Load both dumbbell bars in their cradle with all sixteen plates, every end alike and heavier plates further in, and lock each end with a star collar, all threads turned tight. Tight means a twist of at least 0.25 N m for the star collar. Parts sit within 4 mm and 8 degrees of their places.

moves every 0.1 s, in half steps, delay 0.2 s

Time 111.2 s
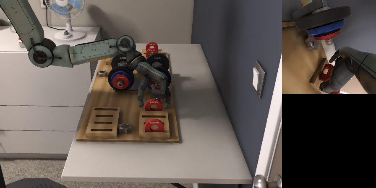C529 R515669543496576435600503497055t519505649i520606650m508552590r487549579e402629577

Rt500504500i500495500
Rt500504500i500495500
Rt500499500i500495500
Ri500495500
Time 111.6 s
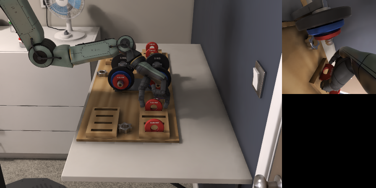C529 R515669543496576435600503497047t519510649i519601650m508552590r487549579e402629577

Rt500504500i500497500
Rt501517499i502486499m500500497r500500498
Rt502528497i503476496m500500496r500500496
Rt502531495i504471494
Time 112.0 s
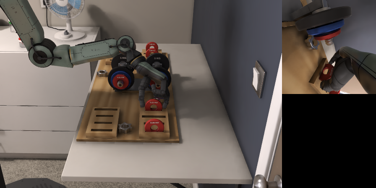C529 R515669543496576435600503497045t519510649i519596650m508552590r487549579e402629577

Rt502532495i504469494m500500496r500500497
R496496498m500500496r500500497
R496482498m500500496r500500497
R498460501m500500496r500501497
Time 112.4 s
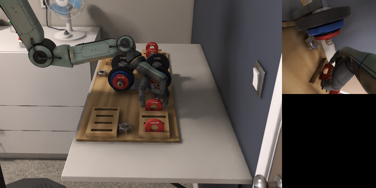C529 R515669543495576435600503497041t519514649i520595650m508552585r487549575e402629577

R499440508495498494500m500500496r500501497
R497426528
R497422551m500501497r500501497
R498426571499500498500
